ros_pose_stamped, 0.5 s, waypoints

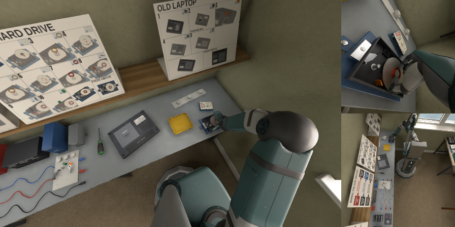R 421 427 28, 33 -10 -94, 26 97 -1, 15, tips 17 25 106, 17 68 108, 6 43 68. Base. Head 68 62. Camera -36 233 801, 18 43 -88, 93 -38 0
pose: {position: {x: 0.4212, y: 0.4274, z: 0.0282}, orientation: {x: 0.128, y: 0.976, z: -0.026, w: 0.173}}
gripper: {position: 0.0153}
thumb: {thumb_x: 0.0165, thumb_y: 0.0252, thumb_z: 0.1064}
index: {index_x: 0.0171, index_y: 0.0677, index_z: 0.1077}
middle: {middle_x: 0.0065, middle_y: 0.0432, middle_z: 0.0684}
base: {forward: 0.0000, left: 0.0000, turn_left: 0.000}
head: {pan: 1.185, tilt: 1.083}

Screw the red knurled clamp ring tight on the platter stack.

pose: {position: {x: 0.4190, y: 0.4268, z: 0.0266}, orientation: {x: 0.245, y: 0.966, z: -0.020, w: 0.081}}
gripper: {position: 0.0003}
thumb: {thumb_x: 0.0177, thumb_y: 0.0373, thumb_z: 0.1019}
index: {index_x: 0.0202, index_y: 0.0536, index_z: 0.1006}
middle: {middle_x: 0.0065, middle_y: 0.0432, middle_z: 0.0634}
base: {forward: -0.0001, left: 0.0000, turn_left: 0.000}
head: {pan: 1.184, tilt: 1.082}
